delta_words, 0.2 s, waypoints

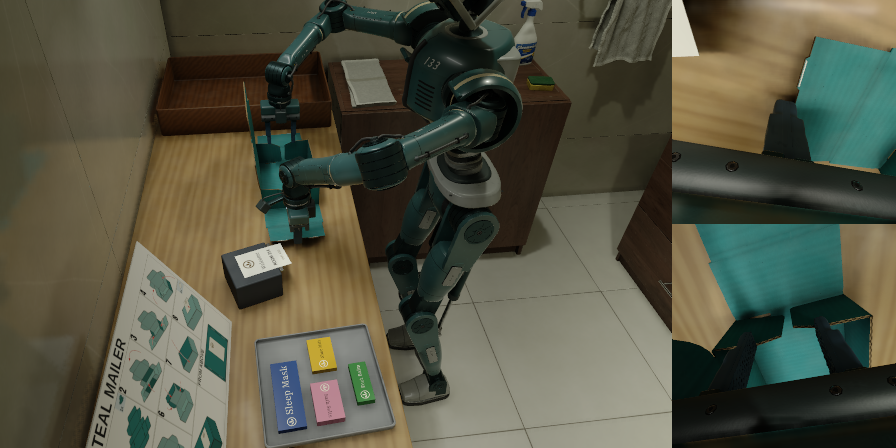R -155 901 1428, -2 100 -1, 99 2 14, 61. L -86 952 1038, -1 100 1, -18 -2 98, 0. Base. Camera 986, 1 66 75, 100 -1 0

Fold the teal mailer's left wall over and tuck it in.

R right 4 down 12 away 3 tipaway 0 open 1 L left 4 up 31 away 24 tipaway 10 tipleft 2 open 2 B500500500
